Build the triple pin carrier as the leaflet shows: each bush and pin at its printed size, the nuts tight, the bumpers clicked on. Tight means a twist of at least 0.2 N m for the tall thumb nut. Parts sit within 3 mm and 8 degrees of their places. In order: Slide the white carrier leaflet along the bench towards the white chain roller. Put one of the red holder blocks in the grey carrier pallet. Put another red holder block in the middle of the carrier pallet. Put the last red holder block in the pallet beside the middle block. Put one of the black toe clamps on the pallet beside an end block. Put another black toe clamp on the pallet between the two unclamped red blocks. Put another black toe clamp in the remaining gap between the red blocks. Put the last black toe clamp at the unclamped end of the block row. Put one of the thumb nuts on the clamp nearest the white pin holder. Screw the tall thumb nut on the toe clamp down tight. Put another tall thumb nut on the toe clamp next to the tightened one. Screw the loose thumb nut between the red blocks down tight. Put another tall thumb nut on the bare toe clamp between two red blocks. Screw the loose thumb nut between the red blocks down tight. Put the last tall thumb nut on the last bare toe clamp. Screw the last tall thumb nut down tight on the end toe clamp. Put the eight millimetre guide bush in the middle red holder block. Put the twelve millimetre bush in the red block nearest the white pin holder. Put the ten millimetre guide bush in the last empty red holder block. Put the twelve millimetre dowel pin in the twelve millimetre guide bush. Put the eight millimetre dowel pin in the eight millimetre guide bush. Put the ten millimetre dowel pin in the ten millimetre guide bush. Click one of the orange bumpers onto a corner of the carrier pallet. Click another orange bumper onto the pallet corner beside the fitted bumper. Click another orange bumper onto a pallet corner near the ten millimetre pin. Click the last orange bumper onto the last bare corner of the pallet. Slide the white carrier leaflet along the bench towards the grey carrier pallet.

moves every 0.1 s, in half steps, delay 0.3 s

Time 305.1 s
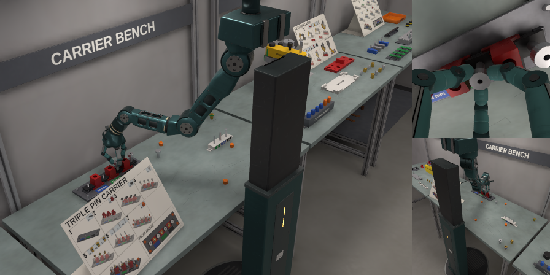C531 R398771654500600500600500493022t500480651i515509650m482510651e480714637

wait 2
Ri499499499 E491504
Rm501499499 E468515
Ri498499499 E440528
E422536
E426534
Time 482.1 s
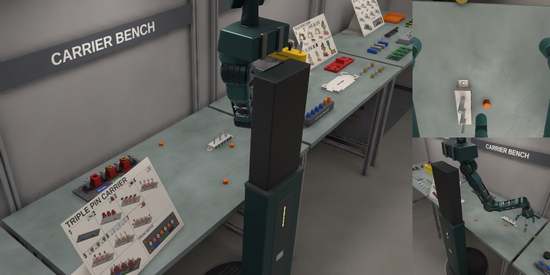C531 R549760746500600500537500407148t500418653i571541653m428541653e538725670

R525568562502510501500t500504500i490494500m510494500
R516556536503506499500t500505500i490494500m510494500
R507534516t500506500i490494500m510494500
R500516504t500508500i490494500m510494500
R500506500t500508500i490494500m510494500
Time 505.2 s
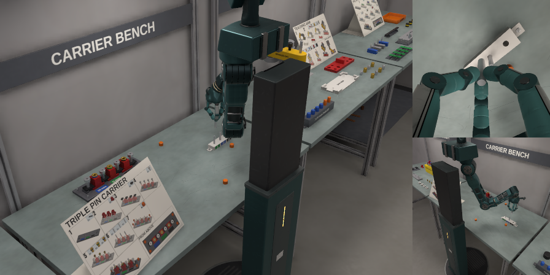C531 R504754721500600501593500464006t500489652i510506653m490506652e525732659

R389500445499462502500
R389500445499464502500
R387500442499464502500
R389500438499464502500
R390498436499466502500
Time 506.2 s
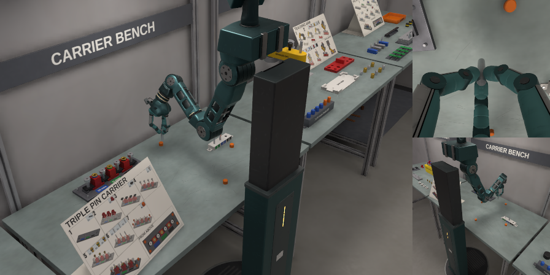C531 R439754687501600500594499534006t500489652i510506653m490506652e497729653

R400500426499474502500
R408500429499476502500
R426498442499482502500
R448498458499486502500
R470498477
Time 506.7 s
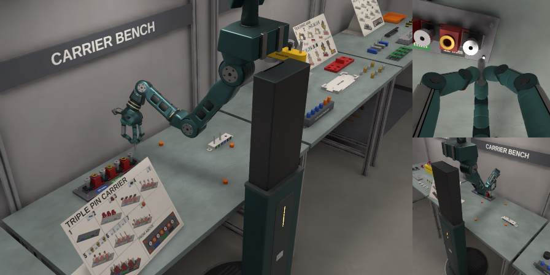C531 R414754669501600500583499556006t500489652i510506653m490506652e483723650

R488498493499498502500
R498500499
hold
hold
hold
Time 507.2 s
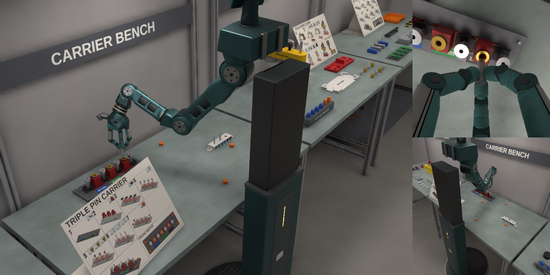C531 R404754660500600500578500563006t500489652i510506653m490506652e475719647

R501508503
R502518505
R503518503
R500514500
R500512500
R500514500
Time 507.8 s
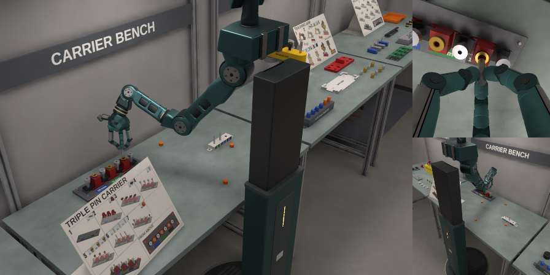C531 R404756661500600500578500563006t500489652i510506653m490506652e476719647

R500516500
R500518500
R500520500
R500520500
R500518500
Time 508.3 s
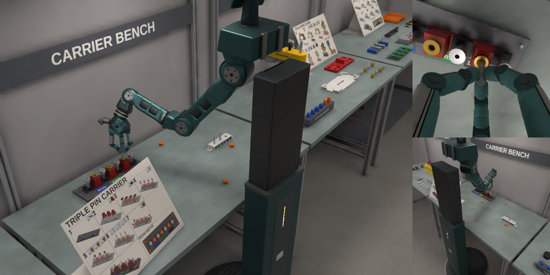C531 R404760661500600500578500563006t500489652i510506653m490506652e476720647

R500518500t500512494i482490488m516491490
R500514500
R500508500
hold
hold
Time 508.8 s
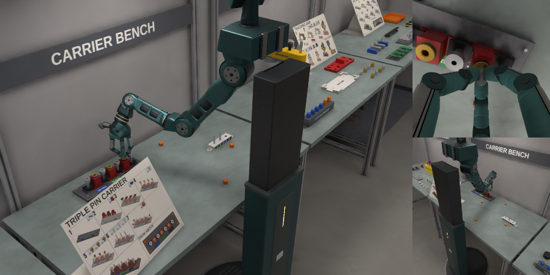C531 R404766661500600500578500563006t500489652i510506653m490506652e477721647

Rt500509496i486493492m512493493
Rt500503499i495497498m504497498
R500498500t500499500i501500500m499500500
Rt500499500
R500500500t500498499i501501499m499501499
Rt500498499i502501499m498501499
Rt500495500i505503500m495503500
Rt500495500i505503500
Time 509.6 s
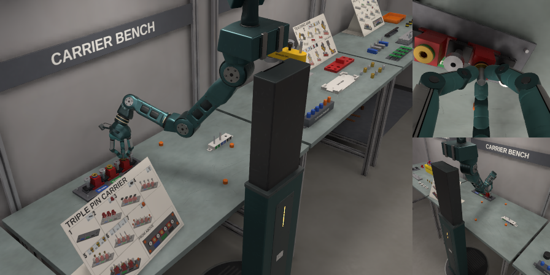C531 R404766661500600500578500563010t500487653i512507653m488507653e478721646

hold
R500498500t500498500
R502486501m499501500
R505472504500498500500t500499501
R518468514500492500500
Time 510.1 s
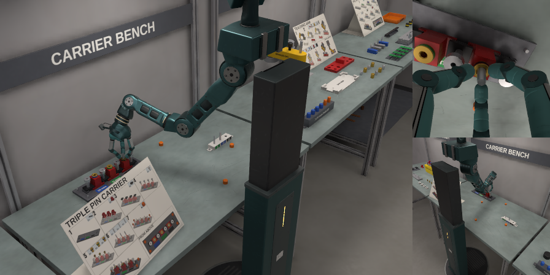C531 R404766661500600500578500563022t500481652i517510653m483510653e478721646

R537472526501484498500t500499500
R561494542502470501500
R580516554505458504500
R585530558518444509500
R575532556533434515500
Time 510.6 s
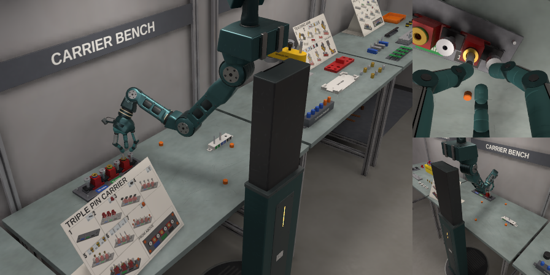C531 R410760665500600501572500570024t500480653i517510653m483510653e479721648

R559528547546432520500
R545520538554432522500
R535510531557430519500
R530504527559430513500
R526500526559430504500
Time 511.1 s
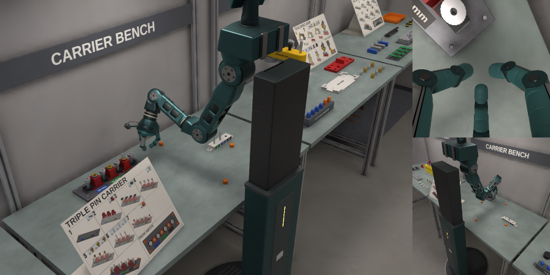C531 R429767680479595524524481595024t500479652i517510653m483510653e494729648

R525496523556430494500
R527496517553428487500
R528498516549428481500
R531498514545428473500
R531498514542428465500
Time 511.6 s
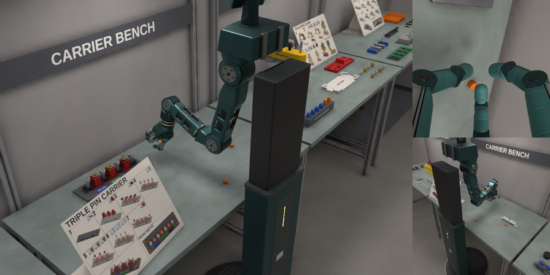C531 R437767688449574545467435568024t500479652i517510653m483510653e509736638

R534502512533428460500
R537506510527428455500
R539506509522430451500
R542504508517432447500
R548506509508434443500
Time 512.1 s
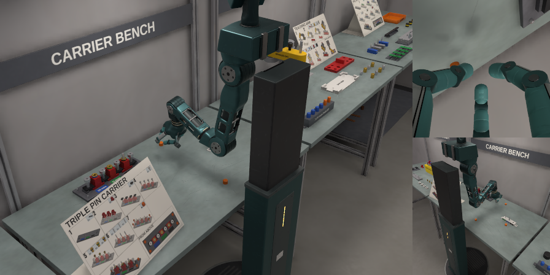C531 R446767692443575533421439502024t500479652i517510653m483510653e513737635

R556506510502434442500
R563504515496432445500
R572502518493432448500
R584498527492432456500
R596494534491432468500
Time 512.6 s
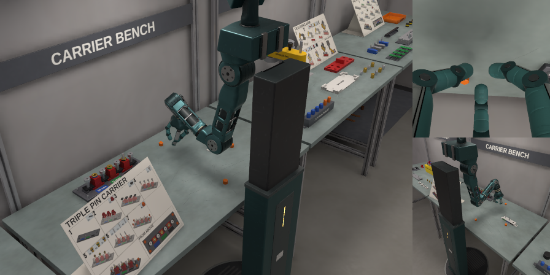C531 R461769694473595511420484442024t500479652i517510653m482510653e510736638

R605492540494436483500
R607492541498442495500
R602492536502450501500
R592494533504460501500
R566502524504474500500
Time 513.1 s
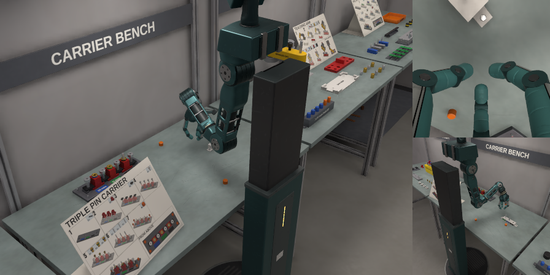C531 R487768703500600497467497406024t500479652i517510653m482510653e515737639

R540508514504486500500
R517506505503494499500
R506502502503498499500
R500500500
hold
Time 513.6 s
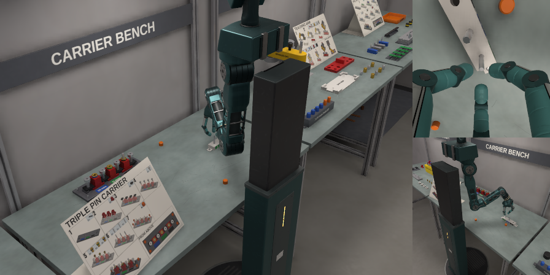C531 R505768710500600500494500400024t500479652i517510653m482510653e522738635

hold
hold
R497510501
R497522503498500499500t500503500i497498500m503498500
R499528502t500505500i495497500m505497500
R500526500t500505500
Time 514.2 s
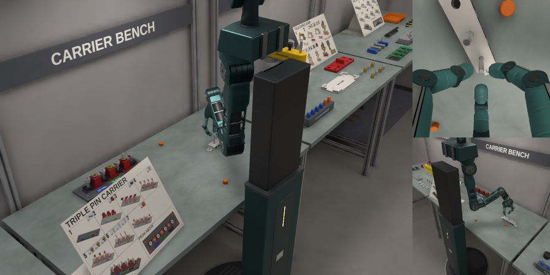C531 R505768710500600501495501400024t500479652i517510653m482510653e523738635

R500518500t500505500i495497499m505497499
Rt500505500i495497499m505497499
R500500500t500505500i495497500m505497500
Rt500505500i496498500m504498500
Rt500501500i499499500m501500500
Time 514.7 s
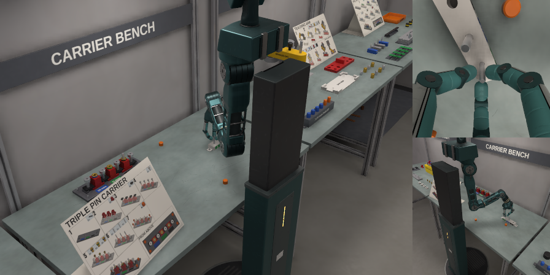C531 R505774710500600499495500400012t500485652i512507653m487507653e523738633

Rt500505497i493496495m507496495
Rt500510494i487493491m513493491
Rt500513493i484491489m516491489
hold
hold
